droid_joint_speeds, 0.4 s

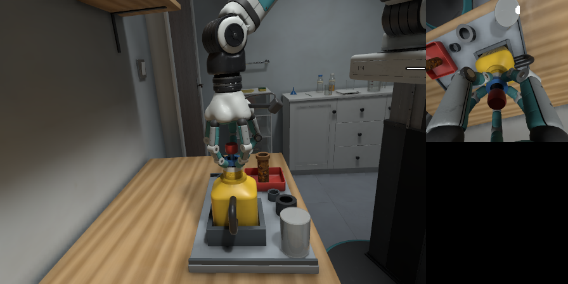R joints -15 50 80 0 49 17, 669 166 207, 0 0 -100, 100 -4 0, 36, tips 0 -26 146, 25 -8 146, 15 21 146, -16 21 146, -25 -8 146. Torso joints 814. Camera 803 677 415, -17 -94 -30, -97 21 -9

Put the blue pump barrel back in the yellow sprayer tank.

[0.00, 0.01, 0.00, 0.00, -0.01, 0.00, 0.87, 0.000, 0.007, -0.003, -0.012, 0.002, -0.007, -0.008, -0.009, -0.006, 0.006, -0.009, -0.006, 0.012, 0.005, -0.006, 0.000]
